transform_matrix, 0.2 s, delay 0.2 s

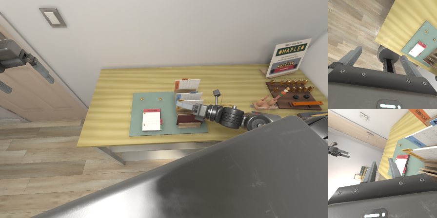R 395 -207 985, 71 68 -19, 33 -56 -76, 34. L 526 277 1161, 0 0 -100, 0 -100 0, 110. Base. Head -20 57. Camera 116 -24 1455, 51 -19 -84, -34 -94 0
right matrix: 0.624 0.325 0.711 0.395 -0.480 -0.558 0.677 -0.207 0.617 -0.763 -0.192 0.985; gripper: 0.034
left matrix: 1.000 0.000 0.000 0.526 0.000 -1.000 0.000 0.277 0.000 0.000 -1.000 1.161; gripper: 0.110
base: 0.000 0.000 0.000
head: -0.351 1.002

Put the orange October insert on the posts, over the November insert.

right matrix: 0.597 0.528 0.604 0.437 -0.228 -0.610 0.759 -0.287 0.769 -0.591 -0.244 1.012; gripper: 0.030
left matrix: 1.000 0.000 0.000 0.525 0.000 -1.000 0.000 0.277 0.000 0.000 -1.000 1.161
